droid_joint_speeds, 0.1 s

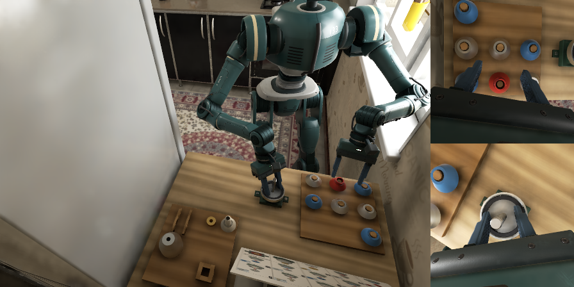R joints 30 36 -34 104 -138 82 13, 515 -200 57, 40 19 -90, 41 -91 -1, 41. L joints 58 24 -63 98 -135 81 34, 534 36 117, 42 -22 -88, -48 -87 -1, 70. Torso joints 435. Base. Camera 987 -394 820, -68 0 -73, 6 100 -6

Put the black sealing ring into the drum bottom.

[0.01, 0.00, 0.00, -0.01, 0.00, 0.01, 0.00, 0.72, -0.01, -0.02, -0.01, 0.03, -0.02, 0.02, 0.04, 0.36, 0.000, 0.000, 0.000, 0.00]
